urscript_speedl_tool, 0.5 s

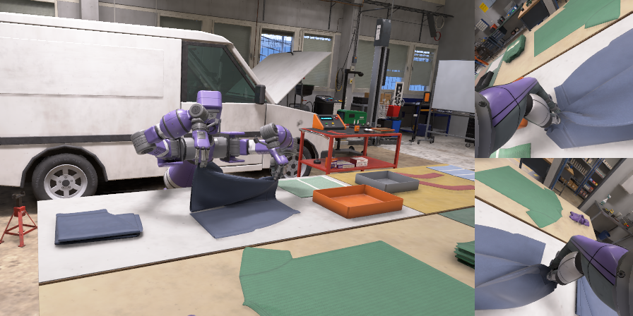R -124 381 1568, -4 100 9, 24 10 -97, 0, tips 16 40 125, 21 54 126, 8 54 127, -11 42 119. L 209 475 1771, -8 98 16, -66 -17 73, 0, tips 14 -37 125, 22 -51 126, 3 -51 127, -12 -47 122. Base. Camera 615, 1 22 98, 100 -5 0

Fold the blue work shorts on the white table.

speedl(in_tool([0.037, 0.154, 0.078, 0.06, -0.03, 0.43]), a=5) # right
rq_move(255) # right
set_thumb([0.000, 0.000, 0.000]) # right
set_index([0.000, 0.000, 0.000]) # right
set_middle([0.000, 0.000, 0.000]) # right
set_ring([0.000, 0.000, 0.000]) # right
speedl(in_tool([0.027, -0.088, 0.034, -0.17, -0.07, -0.52]), a=5) # left
rq_move(255) # left
set_thumb([0.000, 0.000, 0.000]) # left
set_index([0.000, 0.000, 0.000]) # left
set_middle([0.000, 0.000, 0.000]) # left
set_ring([0.000, 0.000, 0.000]) # left
set_base([0.000, 0.000, 0.000])
